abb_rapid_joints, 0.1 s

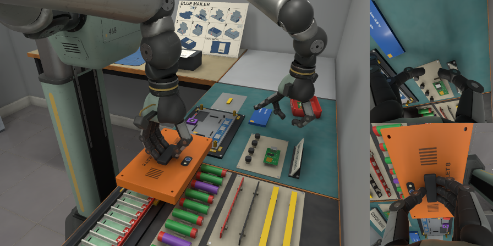R joints 121 55 -122 130 -74 9 -19, 415 -266 95, 1 1 -100, -100 0 -1, 19, tips 0 -19 145, 23 17 146, 0 17 146, -23 17 146. L joints 105 -7 -133 51 -66 41 -59, 647 37 62, -6 4 -100, 88 -47 -7, 23, tips 0 21 129, 23 -102 129, 0 -20 130, -23 -100 132. Torso joints 661. Base. Camera 669 -722 467, -36 79 -50, 91 41 -1
T_ROB_R: MoveAbsJ [121.0,55.1,-121.8,130.0,-74.1,8.8,-18.7], vmax, fine, tool0;
T_ROB_R: g_MoveTo 18.5;
T_ROB_R: Set_thumb [0.0,-19.0,145.0];
T_ROB_R: Set_index [23.0,17.1,146.2];
T_ROB_R: Set_middle [0.0,17.2,146.4];
T_ROB_R: Set_ring [-23.0,17.1,146.2];
T_ROB_L: MoveAbsJ [104.7,-7.3,-133.1,50.7,-66.3,40.6,-59.0], vmax, fine, tool0;
T_ROB_L: g_MoveTo 23.4;
T_ROB_L: Set_thumb [0.0,21.5,128.6];
T_ROB_L: Set_index [23.0,-102.4,129.1];
T_ROB_L: Set_middle [0.0,-19.6,130.2];
T_ROB_L: Set_ring [-23.0,-99.6,131.8];
Set_torso [660.5];
Set_base [0.0,0.0,0.0];

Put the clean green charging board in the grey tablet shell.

T_ROB_R: MoveAbsJ [121.0,55.1,-121.8,130.0,-74.1,8.9,-18.6], vmax, fine, tool0;
T_ROB_R: g_MoveTo 3.4;
T_ROB_R: Set_thumb [0.0,-0.6,137.8];
T_ROB_R: Set_index [23.0,4.6,141.5];
T_ROB_R: Set_middle [0.0,7.1,143.4];
T_ROB_R: Set_ring [-23.0,4.5,141.2];
T_ROB_L: MoveAbsJ [104.5,-11.8,-132.8,49.5,-65.5,40.1,-79.0], vmax, fine, tool0;
T_ROB_L: g_MoveTo 23.6;
T_ROB_L: Set_thumb [0.0,21.4,128.6];
T_ROB_L: Set_index [23.0,-101.9,129.4];
T_ROB_L: Set_middle [0.0,-19.7,130.1];
T_ROB_L: Set_ring [-23.0,-103.0,128.5];
Set_base [0.1,0.1,0.0];
